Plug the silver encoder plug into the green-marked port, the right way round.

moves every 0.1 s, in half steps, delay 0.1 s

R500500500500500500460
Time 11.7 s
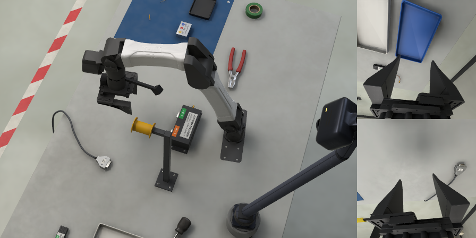C561 R475911489503600499484500401075 L452912343502600500484500401075

R496506491496502502460
R487516477490506502460
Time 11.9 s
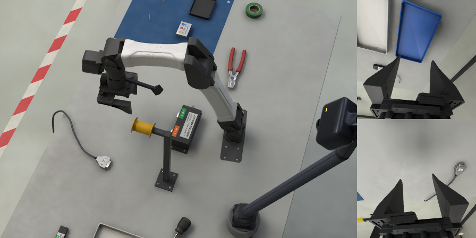C561 R475911489503600499484499401062 L452912343502600500484500401075

R475526465483510506480
R462534451478514510500
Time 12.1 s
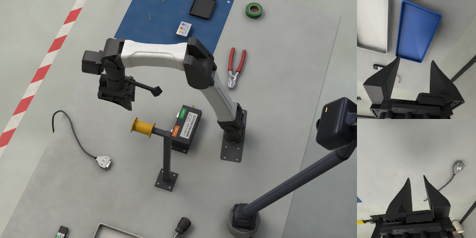C561 R474912487501600495481495402031 L452912343502600500484500401075

R454540442475516513500
R451544436474518514500
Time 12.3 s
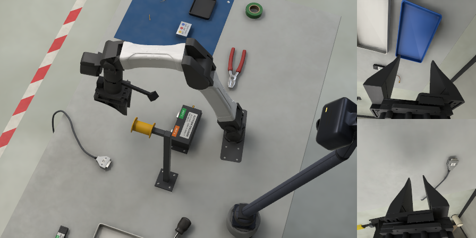C561 R469915482495599488477487404031 L452912343502600500484500401075

R450546435473518512500
R450546435471518513500
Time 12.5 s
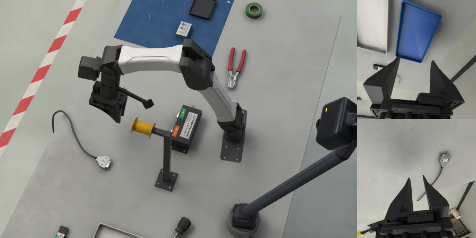C561 R464918476488597480472477407031 L452912343502600500484500401075

R450546433472518515500
R454542433474518514500
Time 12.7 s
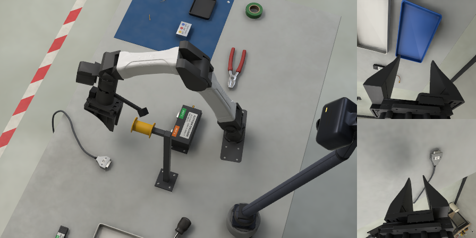C561 R459922470481594471468467411031 L452912343502600500484500401075

R457540434474518514500
R465538441476514511500
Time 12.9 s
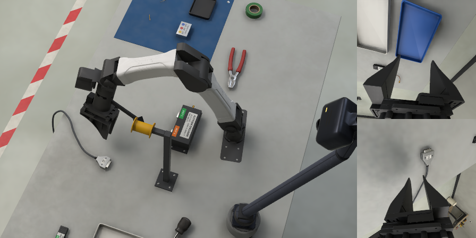C561 R454925464474590465465457417031 L452912343502600500484500401075

R473534455481510506500
R481526467486508504500
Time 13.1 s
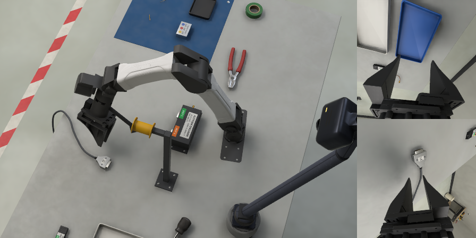C561 R450928459468586460463450422031 L452912343502600500484500401075

R490520478490506502500
hold
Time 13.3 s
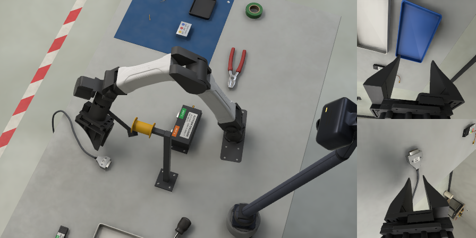C561 R448930457465584458462446425031 L452912343502600500484500401075

hold
hold
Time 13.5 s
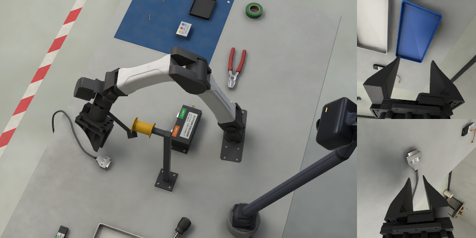C561 R448930456464583457462445426031 L452912343502600500484500401075

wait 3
R499520487498500496486
R495530480497500497500
R495534478
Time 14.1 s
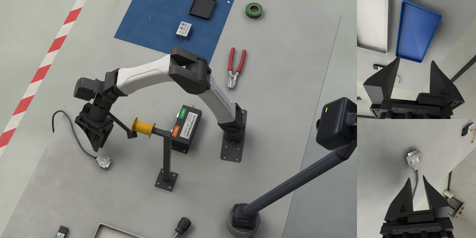C561 R448931456464583457462445426022 L452912343502600500484500401075

R494530481497500499500
R495526485
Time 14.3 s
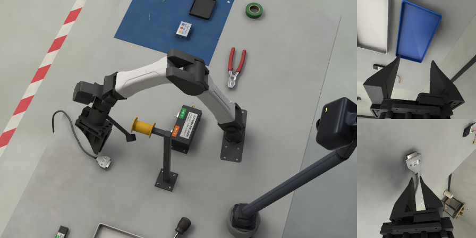C561 R447933454464583456461444426017 L452912343502600500484500401075

R499524487497500499500
R502522490
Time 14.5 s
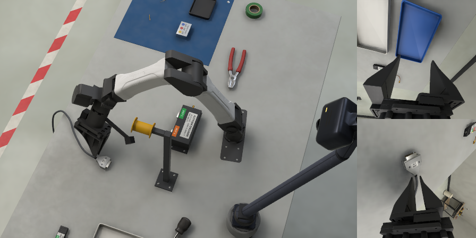C561 R446935453464582456462444427017 L452912343502600500484500401075

R502522490
R504522489
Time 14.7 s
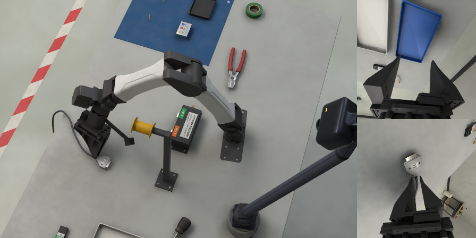C561 R446936452463582456462443427017 L452912343502600500484500401075

R504522489
hold
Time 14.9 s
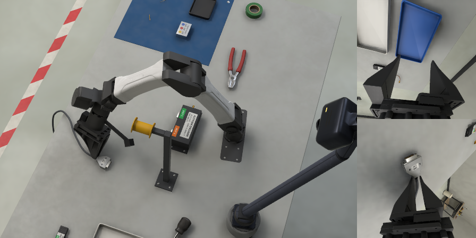C561 R445937452463582456462443427017 L452912343502600500484500401075

hold
R504518494498500496484
hold
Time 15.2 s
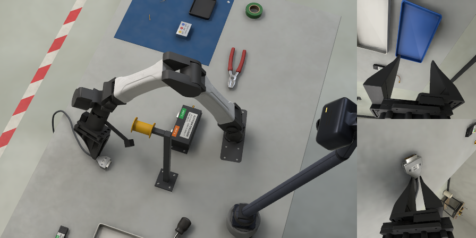C561 R445937452463582456462443427017 L452912343502600500484500401075

hold
hold
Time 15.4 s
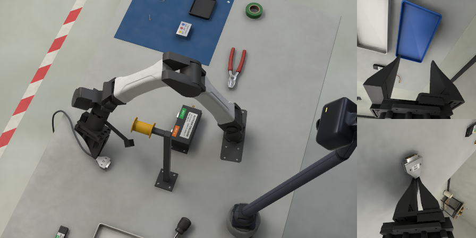C561 R445937452463582455462443427008 L452912343502600500484500401075

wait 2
R516492506500498500500
R529468524499496503500
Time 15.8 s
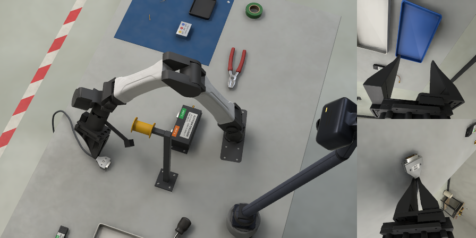C561 R445937452463582455462443427007 L452912343502600500484500401075

R550458543499494503500
R561458562499494503500
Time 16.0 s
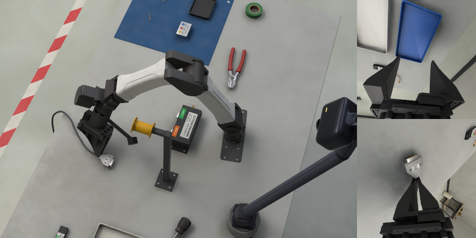C561 R448936454464582455463443426007 L452912343502600500484500401075

R571468573497494503500
R573478574497492503500
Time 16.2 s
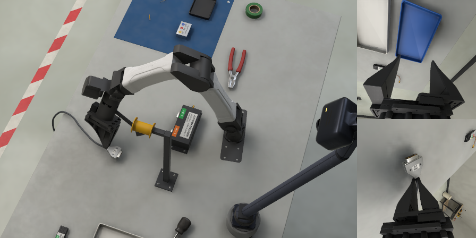C561 R455932462465582455464444425007 L452912343502600500484500401075

R579488572497490503500
R583490572498490501500
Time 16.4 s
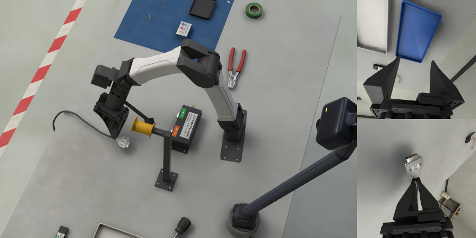C561 R462932469465582454467443424007 L452912343502600500484500401075

R583492570498492501500
R583492570496492502500
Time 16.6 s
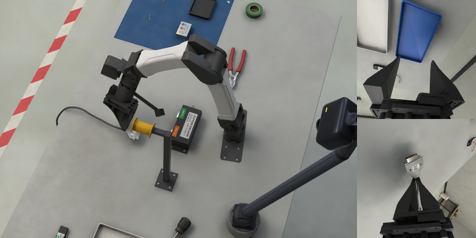C561 R470932477467582453469444423007 L452912343502600500484500401075

R584496569496492500500
R583498566496492500500
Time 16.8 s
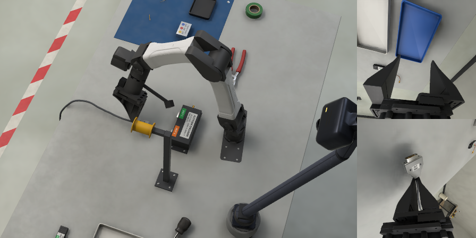C561 R478932484468582452472443423007 L452912343502600500484500401075

R580502554497492499500
R574502541500494500500
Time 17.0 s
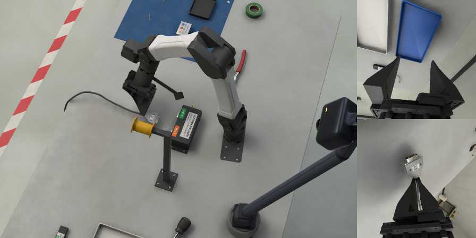C561 R485932491469582451474443422007 L452912343502600500484500401075

R559500528500496500500
R545498517
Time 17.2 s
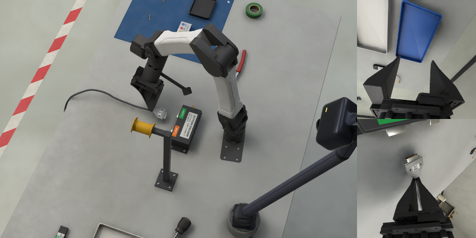C561 R492933495470582451476443421007 L452912343502600500484500401075

R527498507
hold
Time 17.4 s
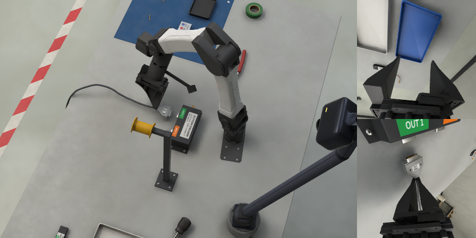C561 R495933497470582450477443421007 L452912343502600500484500401075

hold
hold
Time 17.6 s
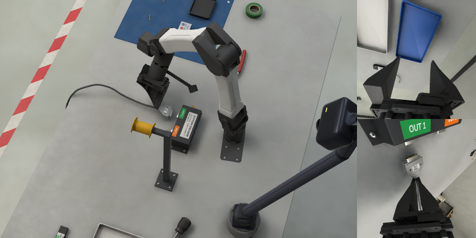C561 R495933497470581450477443421007 L452912343502600500484500401075

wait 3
R515498495496498491500
R524498491493496485500
R526494490
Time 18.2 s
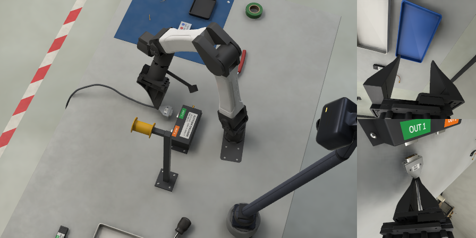C561 R496933497471582450476443421007 L452912343502600500484500401075

R523492494
R517494494
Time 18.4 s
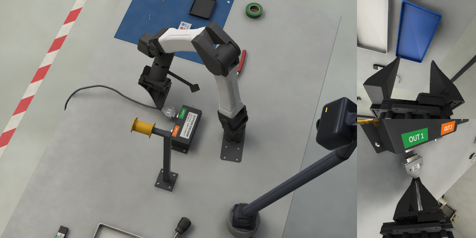C561 R498933496475582448475442422007 L452912343502600500484500401075

hold
hold
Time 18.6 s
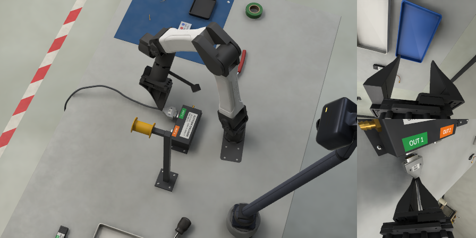C561 R499933495475582448475442422007 L452912343502600500484500401075

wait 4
R509496496
R509496496498498496500
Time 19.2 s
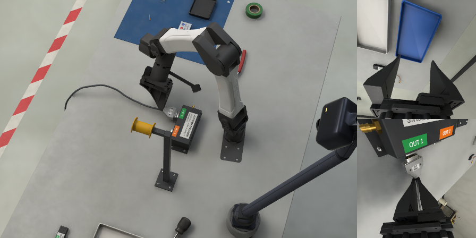C561 R499933495476581447475442422007 L452912343502600500484500401075

R511496495
R513496494498500495500
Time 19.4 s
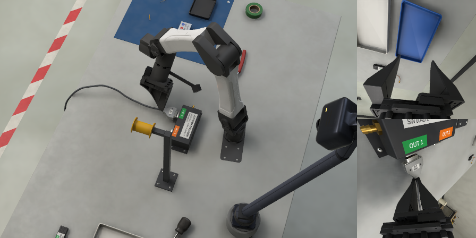C561 R500933495476581447476442422007 L452912343502600500484500401075

R513496494498500495500
R515496493
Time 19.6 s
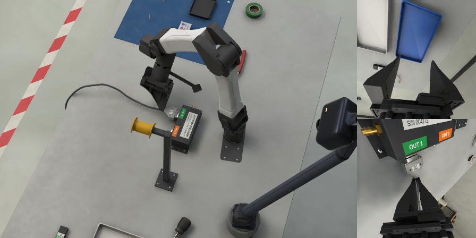C561 R500933495476581447476442422007 L452912343502600500484500401075

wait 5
R567486467486500469500
R623470437473500442500
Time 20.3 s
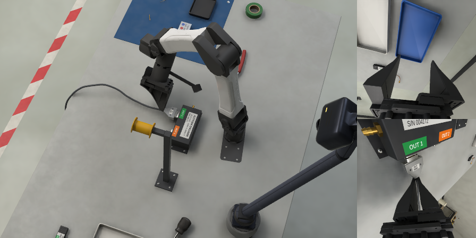C561 R500933495477581447475442422007 L452912343502600500484500401075

R693432397455496406500
R749398362438492374500
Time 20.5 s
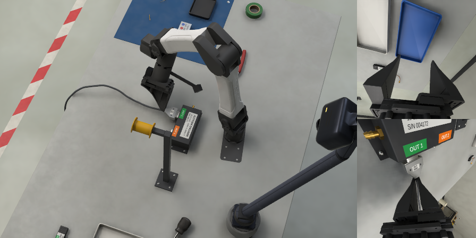C561 R501932494477581446474442423007 L452912343502600500484500401075

R757392359433490368500
R748392365
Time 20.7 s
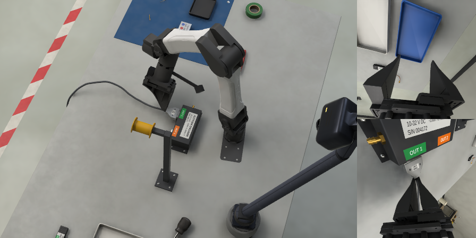C561 R503932493477581447473442423007 L452912343502600500484500401075

R748394365
hold
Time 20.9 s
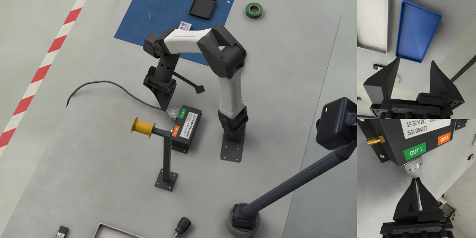C561 R503932493475581447473441424007 L452912343502600500484500401075

R740400371436486369500
R691430398452490399500
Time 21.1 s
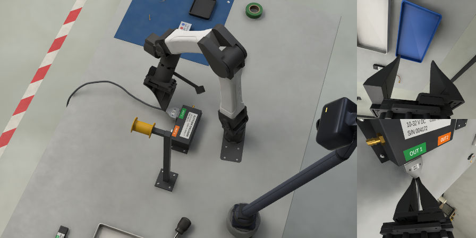C561 R502932493474581448475442423007 L452912343502600500484500401075

R632464427469494433500
R569484460483496464500
R518498487494498487500
R513500490496498491500
R512500488
R512500488
R512500488496498491500
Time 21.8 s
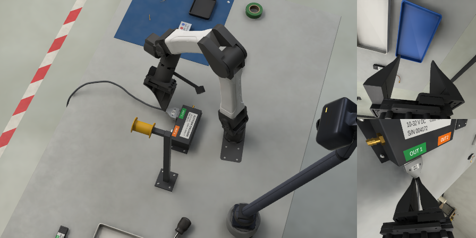C561 R501932494473581448475442422007 L452912343502600500484500401075

hold
R507500490497498493500
R486498502501500502500
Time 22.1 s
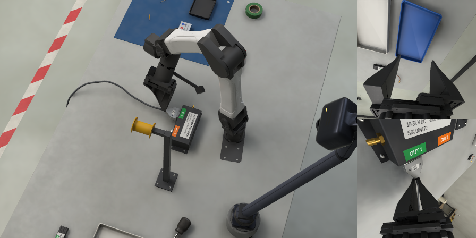C561 R501932494473581448475442422007 L452912343502600500484500401075

R465498514505500511500
R452496520507500516500
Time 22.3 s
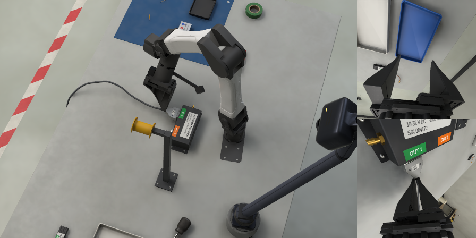C561 R501932494474582449475443422007 L452912343502600500484500401075

R449494523506502519500
R464496517504502514500
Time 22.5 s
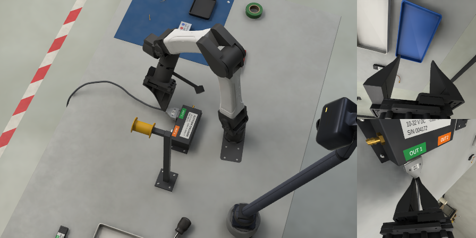C561 R501932494474582449475443422007 L452912343502600500484500401075

R479496507501502506500
R483496506
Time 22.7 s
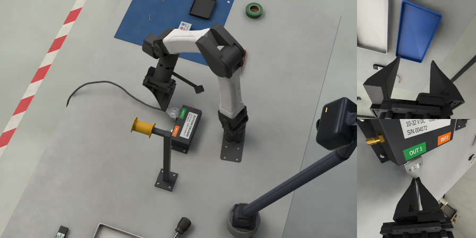C561 R501932494475582448474443422007 L452912343502600500484500401075

R481498506501500506500
R481498506
hold
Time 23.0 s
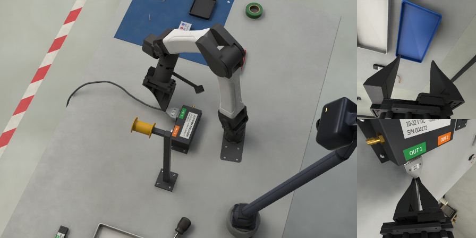C561 R501932494475582448474443422007 L452912343502600500484500401075

R481496506501502508529
hold
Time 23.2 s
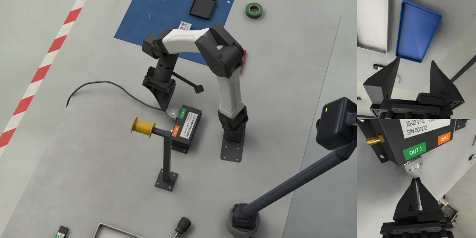C561 R501933494476582448474443422007 L452912343502600500484500401075

R485498505502500505500
hold
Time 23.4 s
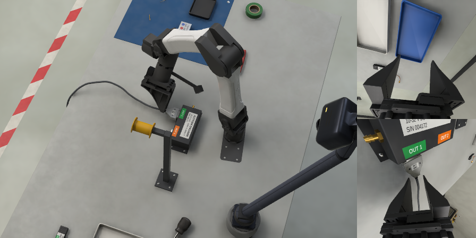C561 R501933494474581448474442422036 L452912343502600500484500401075

R490494507
R500482513
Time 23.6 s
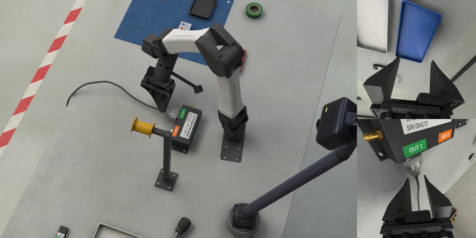C561 R500933494474582448474443422036 L452912343502600500484500401075

R506468519502500499500
R506456523501500497500
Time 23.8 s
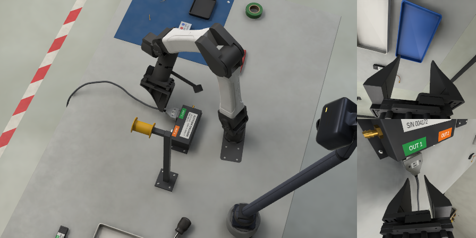C561 R500932495474582448475443422036 L452912343502600500484500401075

R498448529501500497500
R493446527
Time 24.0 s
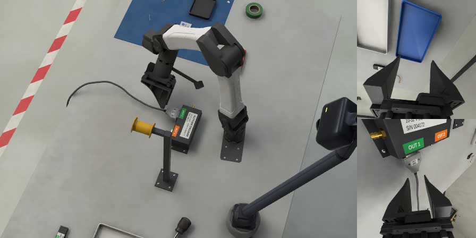C561 R501928497475582448474443422036 L452912343502600500484500401075

R490450522
R494462516
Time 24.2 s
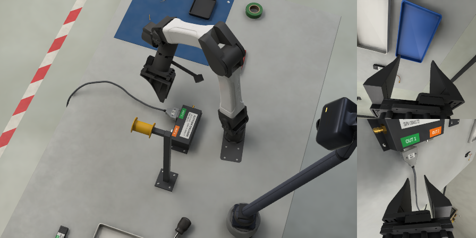C561 R500922500475582448474443422036 L452912343502600500484500401075

R497474512
R500486509
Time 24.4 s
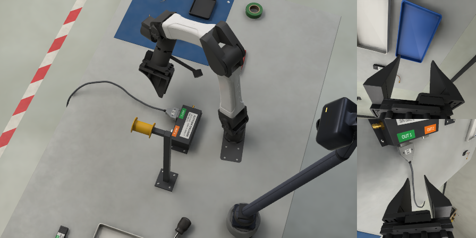C561 R499918501475582448474443422036 L452912343502600500484500401075

hold
hold
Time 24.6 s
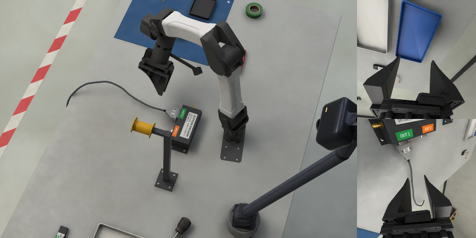C561 R499916501475582448474443422036 L452912343502600500484500401075

hold
R501502506
